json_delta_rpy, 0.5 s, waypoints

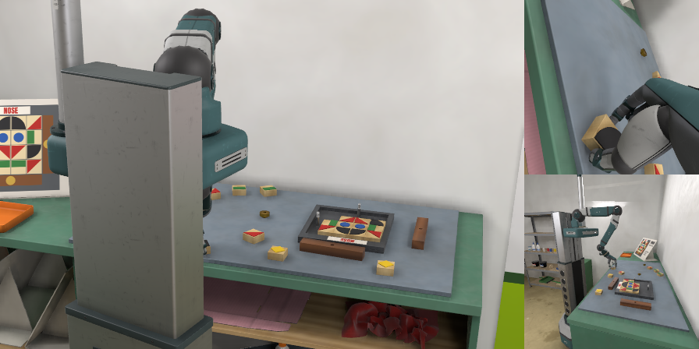R 326 153 30, 19 -17 -97, 67 75 0, 22, tips 15 22 124, 15 73 126, 6 44 67. Base. Camera -1081 -833 821, 82 47 -33, 51 -86 2

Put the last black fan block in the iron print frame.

{"arm": {"position": {"x": 4.7, "y": -2.6, "z": 23.0}, "rotation": {"roll": -0.3, "pitch": -0.3, "yaw": -0.4}, "grip": 0.07, "thumb": {"thumb_x": 1.0, "thumb_y": 7.5, "thumb_z": -1.0}, "index": {"index_x": 0.5, "index_y": -8.5, "index_z": -2.0}, "middle": {"middle_x": 0.0, "middle_y": 0.5, "middle_z": -1.5}}, "base": {"forward": 0.1, "left": 0.0, "turn_left": 0.0}}
